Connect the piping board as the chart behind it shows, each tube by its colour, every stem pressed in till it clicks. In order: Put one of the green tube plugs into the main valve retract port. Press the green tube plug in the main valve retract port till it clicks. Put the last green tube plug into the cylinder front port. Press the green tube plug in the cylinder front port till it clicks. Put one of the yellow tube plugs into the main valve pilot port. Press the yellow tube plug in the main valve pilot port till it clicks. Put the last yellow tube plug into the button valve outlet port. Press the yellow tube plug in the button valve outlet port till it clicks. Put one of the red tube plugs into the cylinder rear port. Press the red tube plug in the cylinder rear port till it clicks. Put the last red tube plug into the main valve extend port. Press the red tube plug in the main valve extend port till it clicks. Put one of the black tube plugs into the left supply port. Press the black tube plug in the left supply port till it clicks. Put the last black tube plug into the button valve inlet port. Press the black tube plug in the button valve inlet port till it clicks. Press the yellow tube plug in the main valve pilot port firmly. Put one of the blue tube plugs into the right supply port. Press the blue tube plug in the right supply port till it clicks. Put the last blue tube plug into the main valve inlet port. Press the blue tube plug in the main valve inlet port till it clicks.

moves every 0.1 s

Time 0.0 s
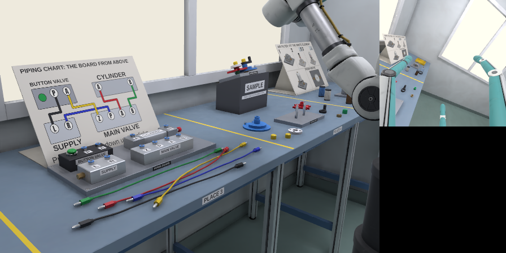C517 R618497555577507563564499423175t500404700i583548700m417548700e608541445

R500499498
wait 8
R500496498
R500488498t500506500i495497500m505497500
R500481498t500512500i490494500m510494500
R500482499t500512500i490494500m510494500
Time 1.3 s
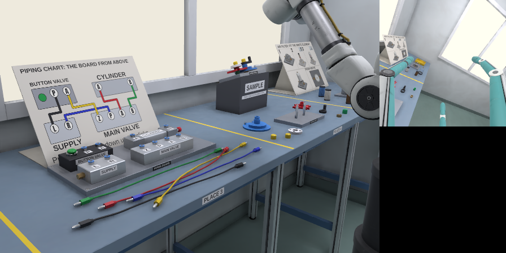C517 R618494555577507563564499423165t500411700i577544700m423544700e607540446

Rt500511500i491495500m509495500
Rt500511500i490495500m510495500
Rt500511500i491495500m509495500
Rt500511500i491495500m509495500
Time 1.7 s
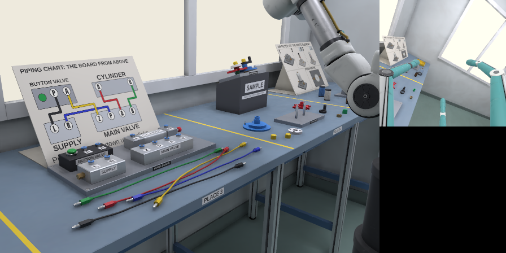C517 R618492555577507563564499423135t500427700i564537700m436537700e606540447

Rt500511500i491494500m509494500
Rt500511500i491494500m509494500
Rt500511500i490494500m510494500
R499498497t500511500i490495500m510495500
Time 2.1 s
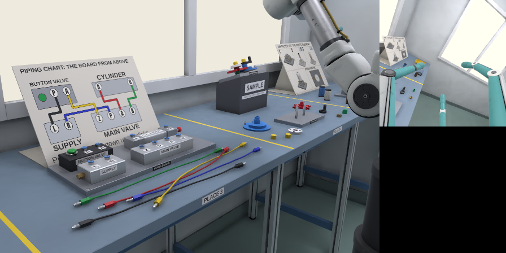C517 R618492555577507563564499423110t500440700i554531700m446531700e606540447

R499497496t500511500i490495500m510495500
Rt500512500i490494500m510494500
Rt500512500i490494500m510494500
Rt500512500i490494500m510494500
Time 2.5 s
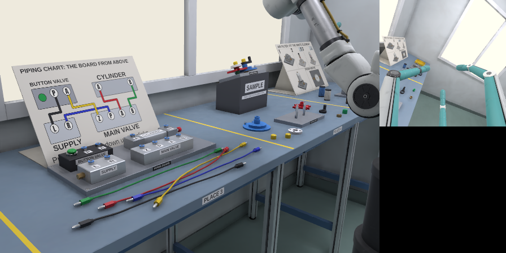C517 R618491554577507563564499423076t500458700i539523700m461523700e606540447

Rt500512500i489494500m511494500
Rt500513500i489494500m511494500
Rt500513500i489494500m511494500
Rt500511500i489494500m511494500
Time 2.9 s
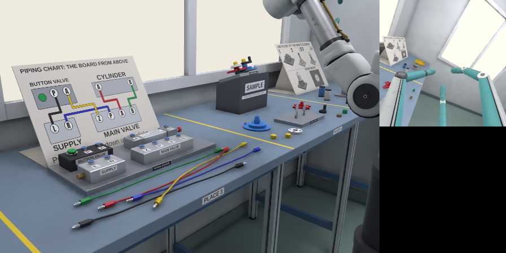C517 R618491554577507563564499423043t500475700i525515700m475515700e606540447

Ri495497500m505497500
Ri495497500m505497500 B500501500
Rt500504499i495497499m505497499 B499505500
Rt500508498i490494497m510494497 B497514500
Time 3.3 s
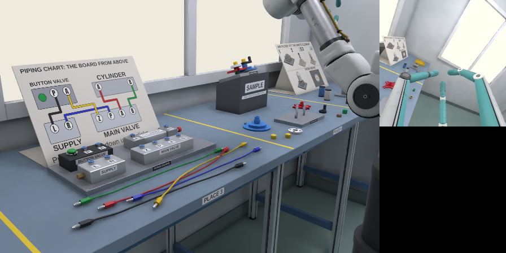C517 R618492554577507563564499423028t500481700i518511700m482511700e605540446

Rt500499500i499499500m501499500 B494524500
B492534500
B491542501
B489549501
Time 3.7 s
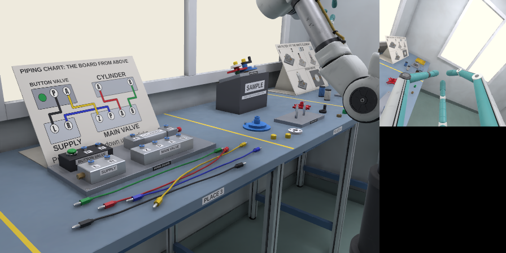C517 R610492543577507563564499423024t500481700i516509699m484509699e596540434

B487554500
B486559500
B486562501
B485565501
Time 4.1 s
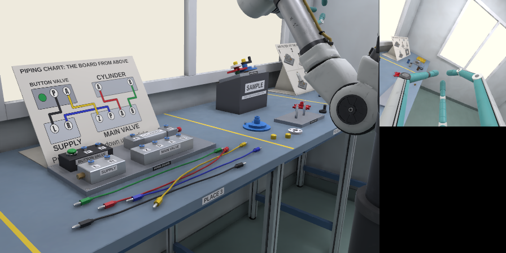C517 R596491523577507564564499423024t500481700i516509700m484509700e581540413

B485566500
B485566500
B485564501
B486560501
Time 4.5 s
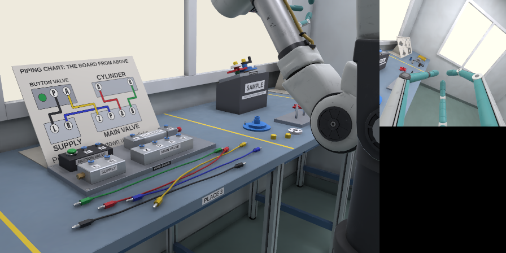C517 R578491499577507564564499423024t500481700i516509700m484509700e564540389

B487555500
B489550500
B490543501
B492535501
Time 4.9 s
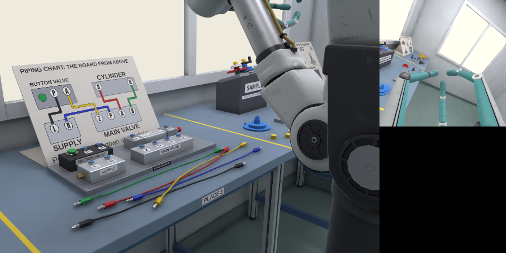C517 R562491478577507564564499423024t500481700i516509700m484509700e551540371

B494526500
B496517500
B498508500
hold
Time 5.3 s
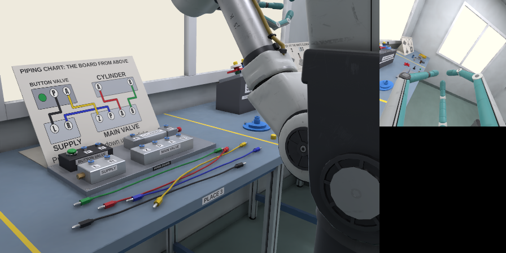C517 R557491471577507564564499423024t500481700i516509700m484509700e547540364

hold
hold
hold
hold
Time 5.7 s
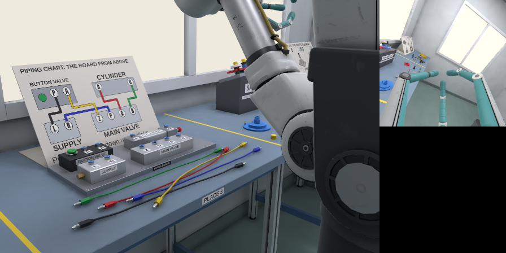C517 R559492472577507564564499423024t500481700i516509700m484509700e547540365

hold
R498499497
R499504498e490504493
R500512498e482511487
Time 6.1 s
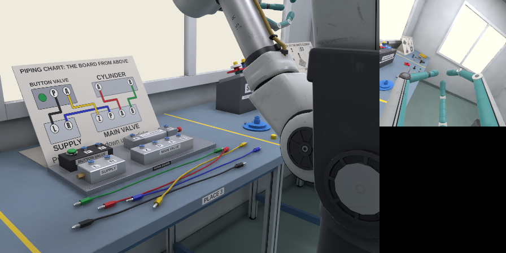C517 R558492472577507564564499423024t500481700i516509700m484509700e546540364

R500520498e477518483
R500527498e479522482
R500531498e482523483
R500531498e485523486
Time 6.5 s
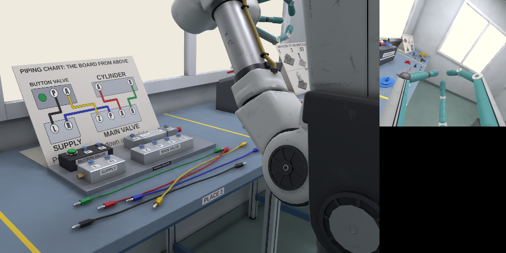C517 R558501472577507564564499423024t500481700i516509700m484509700e538547357

R500528498e487523489
R500526499e488523492
R500525499e487523493
R500525499e487523493
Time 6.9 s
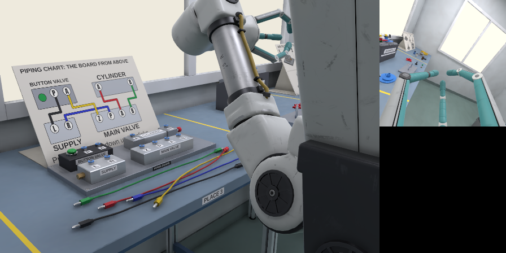C517 R558510472577507564564499423024t500481700i516509700m484509700e534555354

R500525498e486522492
R500524498e485521492
R500520498e482519493
R500512498e481513494
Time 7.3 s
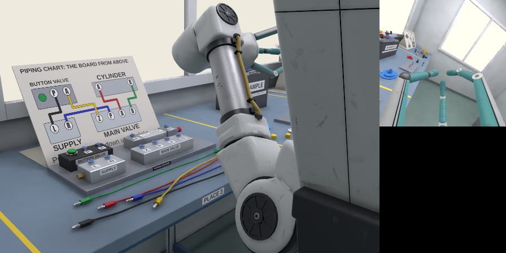C517 R558519472577507564564499423024t500481700i516509700m484509700e529562351

Re485506496
hold
hold
hold
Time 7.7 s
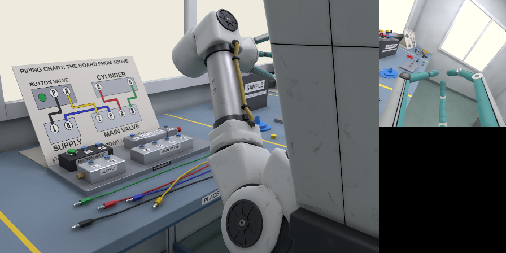C517 R558520472577507564564499423024t500481700i516509700m484509700e525563350

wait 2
R499498499
R497497499501499500500
R494494500501499501500e502500505
R491491501502498502500e504501508
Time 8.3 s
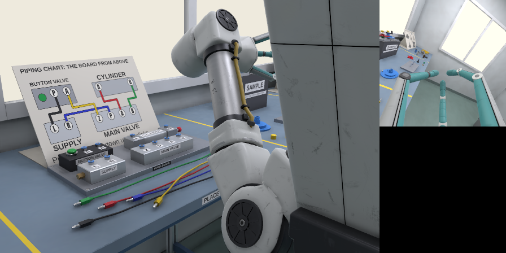C517 R557520472576507564564500424024t500481700i516509700m484509700e525563350

R488488503502497502500e505502512
R484485504503495502500e506502514
R480482504504494503500e507502517
R476479503504493503500e508502520
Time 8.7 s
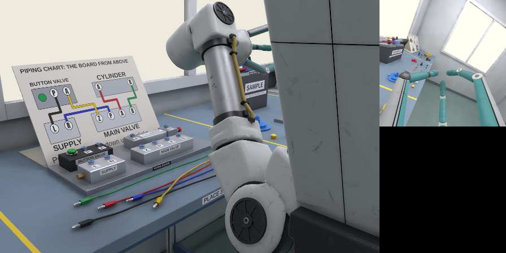C517 R552516474573507568568504427024t500481700i516509700m484509700e527564354

R473478503504492503500e509502522
R469476503504491503500e511502525
R466474502504490503500e512501528
R462474500504489502500e513500531
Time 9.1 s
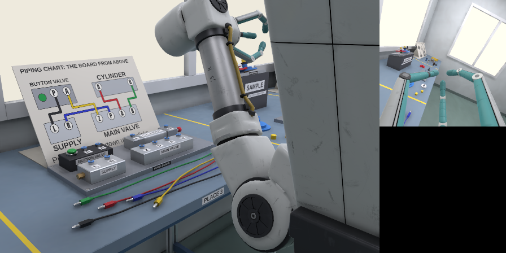C517 R543509476567506574574509433024t500481700i516509700m484509700e530564362

R458474498504487501500e515500532
R455475496504486500500e517499534
R452476493503485499500e519497537
R450480490502484497500e521495539
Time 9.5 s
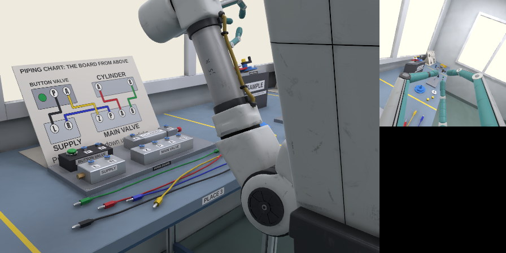C517 R526500476553503585584513447024t500481700i516509700m484509700e535564373

R448484487501483495500e522493541
R447490484500482493500e524492542
R448496481499482490500e526489543
R450503479498482487500e528487544
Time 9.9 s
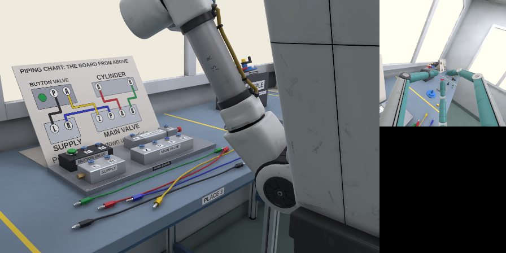C517 R507496472535499594593507465024t500481700i516509700m484509700e543562386

R454510478498483484500e531484545
R458516480499484481500e534482544
R463520485501485477500e537479544
R467522491504486474500e540477542
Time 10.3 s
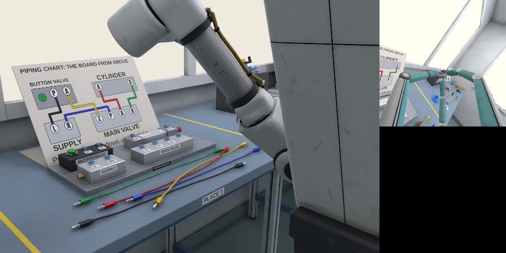C517 R491500466517495598597486483024t500481700i516509700m484509700e554556401

R470523500509486473500e544475540
R471523509513485471500e548473538
R471524517517483470500e551470535
R470527523519481469500e554467532
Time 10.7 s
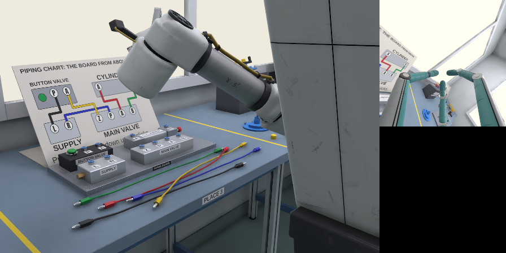C517 R479507468496479598589456494024t500481700i516509700m484509700e568547414

R471531526520478469500e556464529
R474535527519475470500e557462525
R479535525517473472500
R485531521515471475500
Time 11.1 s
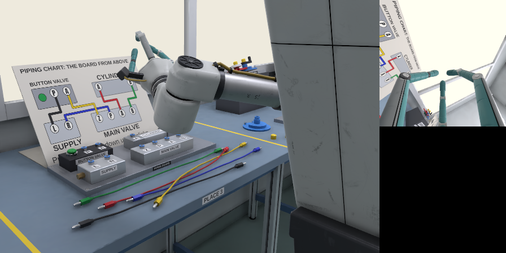C517 R468517477462465585569428502024t500481700i516509700m484509700e586536423

R490523514512470479500
R493513506510468482500
R494503497507467484500e546460505
R496496487505466485500e543461502
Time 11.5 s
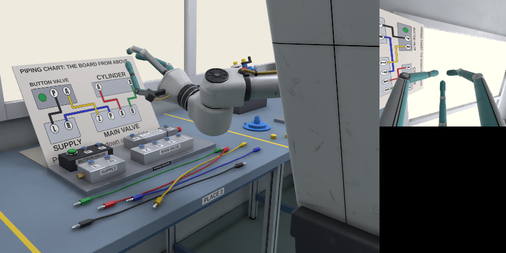C517 R462523479428467561549414512024t500481700i516509700m484509700e602522426

R499493480502466484500e541461500
R503495475500467481500e538461499
R510499475498470477500e536460497
R518506477497474472500e535461494
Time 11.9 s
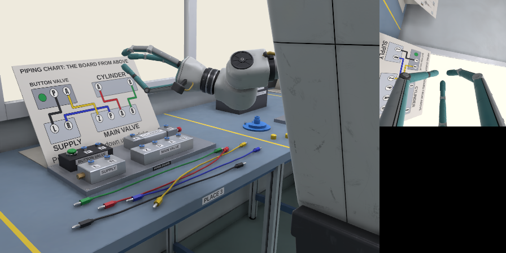C517 R461523470406484529524406525024t500481700i516509700m484509700e615509426

R528514482496479468500e533462492
R537521488496484465500e530463491
R545525495495490462500e527466490
R552528501496496459500
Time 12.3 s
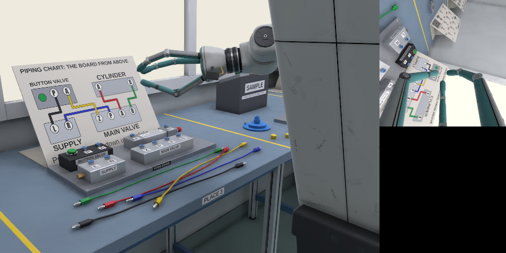C517 R473533465403522508481407531024t500481700i516509700m484509700e626496423

R558529508498501458500
R561528515501504459500
R556528517504504461500
R540527514506500465500e491499507
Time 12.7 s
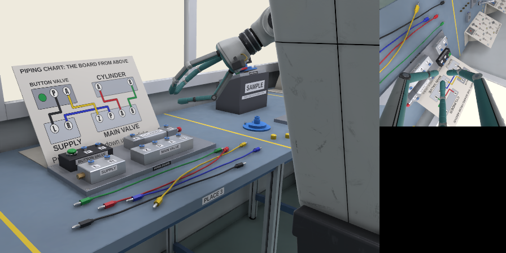C517 R494546469424564510442425532024t500481700i516509700m484509700e631488421

R518525508508494470500e479508515
R496521501509487475500e467513522
R482516496510483479500e460512525
R476511494510480481500e457508525
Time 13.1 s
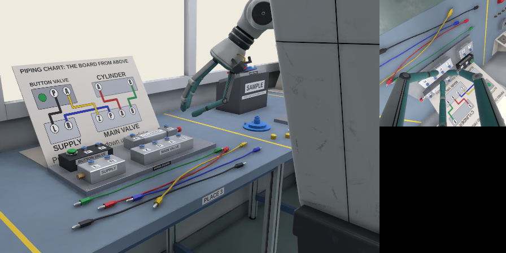C517 R498555472445583510419444518024t500481700i516509700m484509700e622491427

R474505494511480482500e456503524
R474501495512479482500e455496523
R476496497513480481500e453491522
R479491499513480481500e453487520
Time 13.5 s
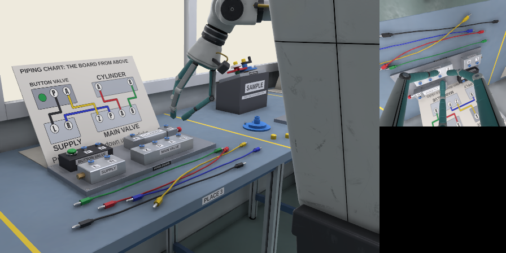C517 R492557470459591510409460494024t500481700i516509700m484509700e607491435

R482486502514481480500e456483517
R485481505515482480500e456478515
R487476508515483480500e459477512
R490472510515484480500e459474510
